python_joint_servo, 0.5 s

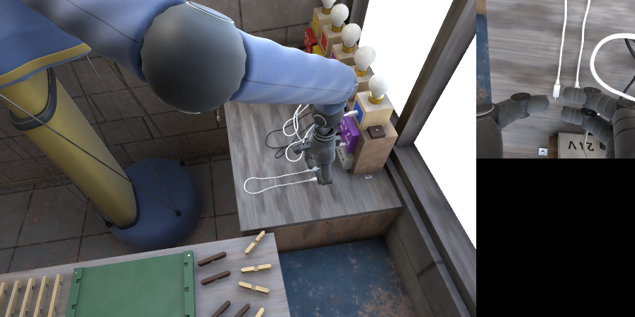R joints 84 65 -123 92 -52 -4 38, 645 -602 840, 0 0 -100, 20 98 0, 16, tips 0 -20 159, 15 19 160, -15 19 160. Torso joints 908. Camera 296 -1047 1683, 14 57 -81, 93 -36 -10
arm.servo_j([1.468, 1.133, -2.139, 1.597, -0.910, -0.070, 0.659])
arm.gripper.move(0.016)
arm.move_thumb(0.000, -0.020, 0.159)
arm.move_index(0.015, 0.019, 0.160)
arm.move_middle(-0.015, 0.019, 0.160)
torso.move(0.908)

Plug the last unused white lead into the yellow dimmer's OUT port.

arm.servo_j([1.366, 1.168, -2.097, 1.580, -0.803, -0.132, 0.614])
arm.gripper.move(0.020)
arm.move_thumb(0.000, -0.022, 0.159)
arm.move_index(0.015, 0.020, 0.160)
arm.move_middle(-0.015, 0.020, 0.160)
torso.move(0.907)
